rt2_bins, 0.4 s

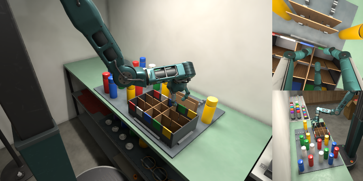R 523 -123 148, 28 0 -96, -19 -98 -5, 43, tips 0 -28 153, 24 14 152, -30 17 152. Base. Camera -94 -522 632, 54 66 -52, 78 -63 0

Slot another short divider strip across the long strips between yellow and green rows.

0 155 119 132 133 127 26 188 128 128 128 128 128 128 129 128 128 128 128 128
